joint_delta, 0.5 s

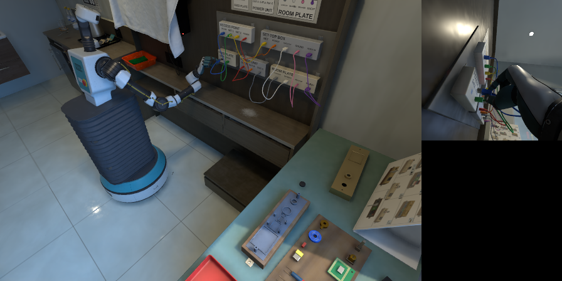R joints 35 25 70 -110 -63 118, 600 -501 1001, 49 -87 9, -19 -1 98, 0, tips 17 36 124, 16 57 125, 7 45 63, -10 43 56, -22 42 51. Torso joints 202. Base. Camera -488 -1435 1643, 53 51 -68, 65 -76 -7

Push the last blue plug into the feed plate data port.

R491511519512555425499t500515495i503484494r500500500l500500500
